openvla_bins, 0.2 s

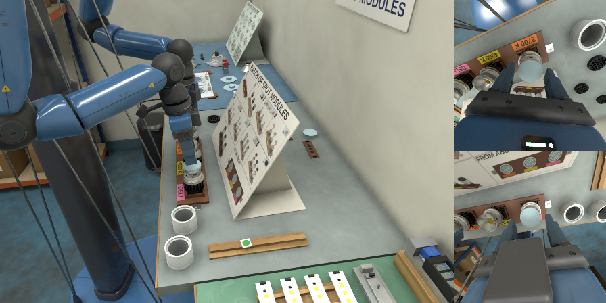R -97 2 842, 15 81 57, 15 55 -82, 61. L -125 -98 1051, 4 83 55, 39 -52 76, 61. Base. Camera 605, -4 -83 -56

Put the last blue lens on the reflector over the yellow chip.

128 128 128 128 128 128 166 128 121 123 128 128 128 166 128 128 128
